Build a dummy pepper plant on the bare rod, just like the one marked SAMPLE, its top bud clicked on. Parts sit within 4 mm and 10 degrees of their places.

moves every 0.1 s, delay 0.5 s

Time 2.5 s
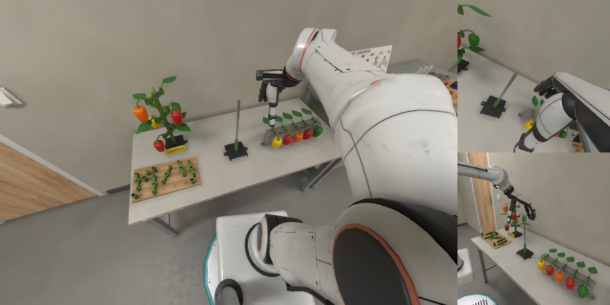C553 R537595380500600501492499600136t521485675i530648677m506649678r482650673l460647646e529527245

hold
Ri499500500m500498500
Ri497500500m500473498r500485502l500497502
Ri494500500m501437479r501441491l502469509
Ri493500499m502422446r502416458l509424494
Rm503444439r503428424l511413455
Rm502476456r501467433l506445432
Rm501495483r501494464l502484451
R500500500m500498491l501501481
Ri499501500m500500493r501500498l501501494
R495500499t500506501i499496500l501501495
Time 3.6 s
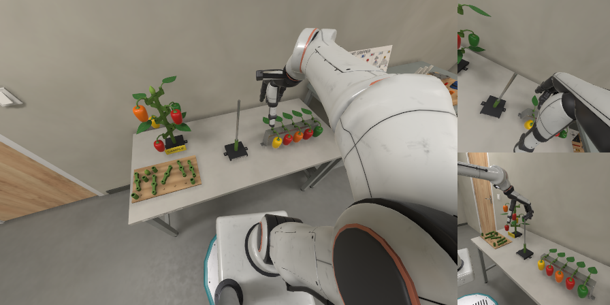C553 R537595380500600501492499600100t521484675i523644678m507567629r484563631l468571639e529527245

R488501499t500511501i500490500l500501496
R476503499499500499500t500513501i500488500r500500499
R465506500497501498500t500513500i500489500
R455510501496504498500t500512500i500488500
R447514502495507499500t500513500i500488500
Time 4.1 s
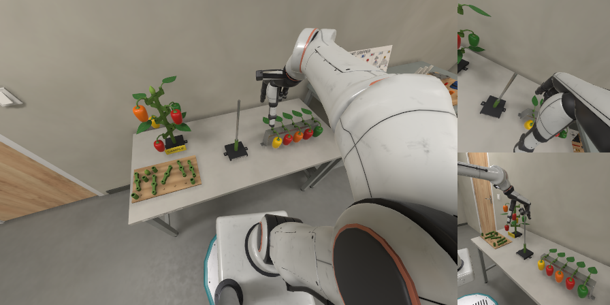C553 R536596380500600501492499600095t521486676i521642678m509562606r486557595l470555586e529528245

R445518501494509500500t500513500i500489500
R444523501494511502500t500512500i500488500
R445528500495514502500t500511500i500488500
R448531499496515502500t500510500i500488500
R448534497497517502500t500510500i500488500
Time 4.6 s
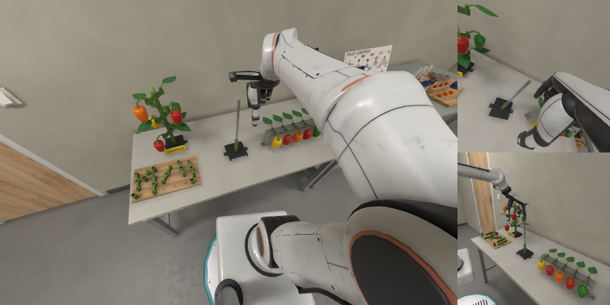C553 R513601380503600494500506600062t522508677i521620678m509562605r486557594l469556585e534527248

R450535496499518502500t500509500i500494500
R453537495500518502500t500510500i500494500
R454539493501518501500t500499500i500498500
R456541491503519501500t500509498i501486497m500500498r500501498l501500498
R458542490505519501500t500502500i500497500m500500501r500501500l501500500
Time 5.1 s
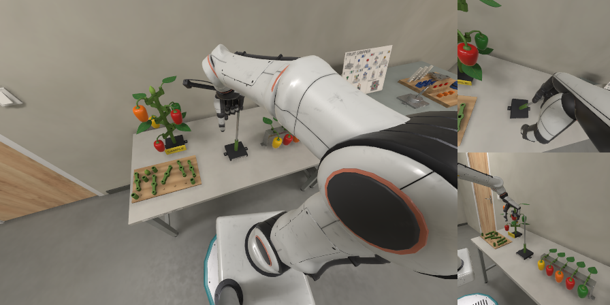C553 R486615379498599486524514596038t522524677i522604678m509562605r486557594l469556585e531526266

R459543488507519502500t500504500i499500500m500500501r500500501
R460543487508518502500t500501501
R461544486510518503500t501511498i501489497m500500498r500500498l500500498
R463544486512517503500t500501500i499500500m500501500r500500499l500500499
R466541485513515504500i499502501m500500501r500500501
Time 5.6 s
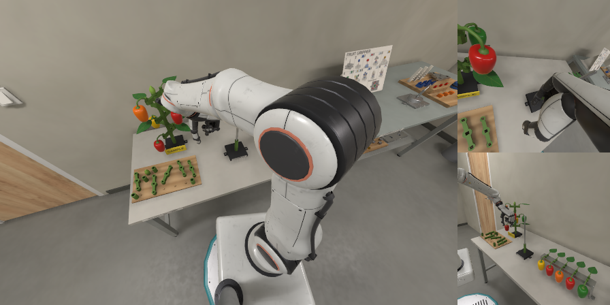C553 R461637376493599491556511582022t522534676i522593677m509562604r486557593l470556584e515529281

R467540485513513505500m500500501r500500501l500500501
R472534487511510506500i500502500r500500501
R478528490509507506500
R484521493507504505500
R491515496
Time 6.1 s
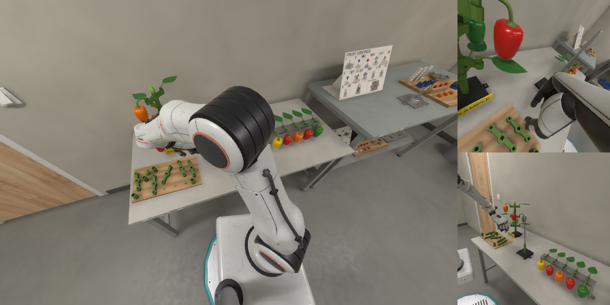C553 R440661370490598514579500561020t522537676i521595678m509562605r486557593l470556584e493539290

R496508499501500502500
hold
R501499499
hold
hold
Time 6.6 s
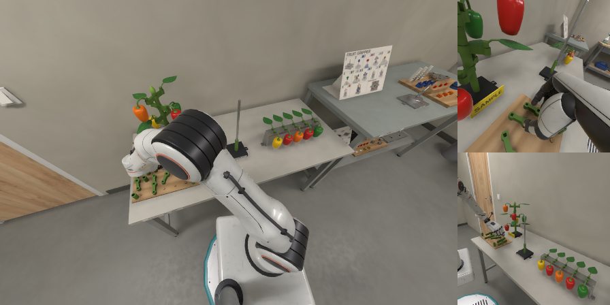C553 R428675367485594530586497550023t521535676i522597678m509562605r486557594l469556584e479549291

hold
hold
hold
R502498499
hold
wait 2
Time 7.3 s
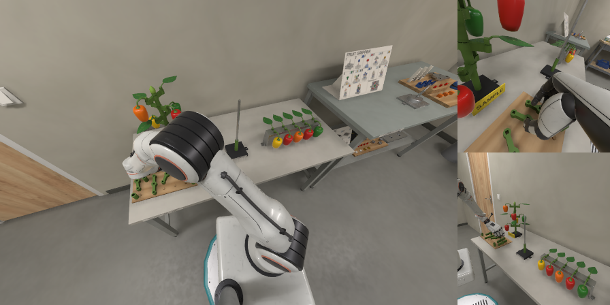C553 R428676367484594530586498551023t521535676i522597678m509562605r486557594l469556584e479549291

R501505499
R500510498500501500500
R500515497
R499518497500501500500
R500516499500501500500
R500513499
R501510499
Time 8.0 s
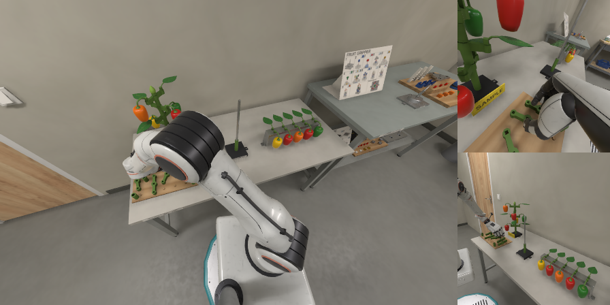C553 R428678366484594530586498551023t521535676i522597678m509562605r486557594l469556584e478550291

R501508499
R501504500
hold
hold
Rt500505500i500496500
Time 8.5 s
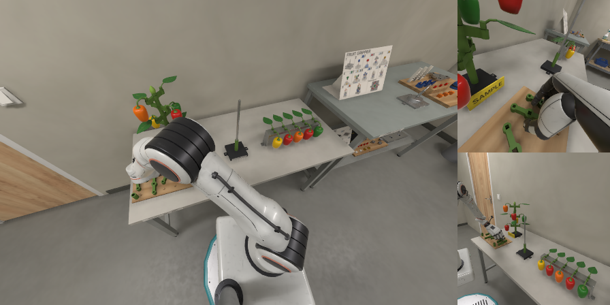C553 R427686366485594531587498549023t521535676i522597678m509562605r486557594l469556584e474554293

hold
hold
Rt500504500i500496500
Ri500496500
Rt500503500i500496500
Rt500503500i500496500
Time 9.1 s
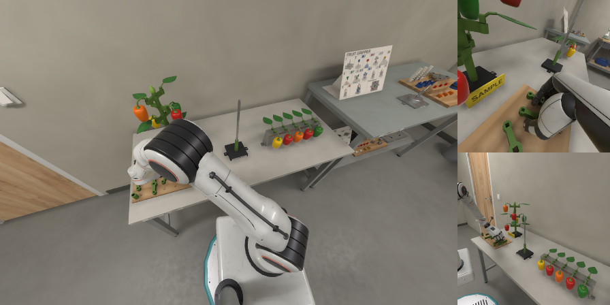C553 R427688366485594530587498549020t522537676i522596678m509562605r486557594l469556584e473555293

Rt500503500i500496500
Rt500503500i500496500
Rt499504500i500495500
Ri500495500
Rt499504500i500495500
